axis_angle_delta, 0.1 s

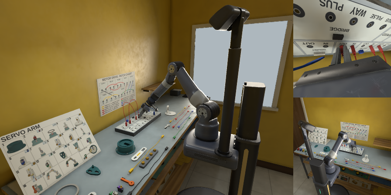R 643 -109 53, 53 31 -79, -51 86 0, 11. Base. Camera -106 1036 606, 49 -83 -27, -87 -50 -3

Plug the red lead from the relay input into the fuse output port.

position: 0.0 0.0 -0.1; rotation: -0.16 0.98 -0.07 0.1; gripper: 0.0
base: 0.0 0.0 0.0
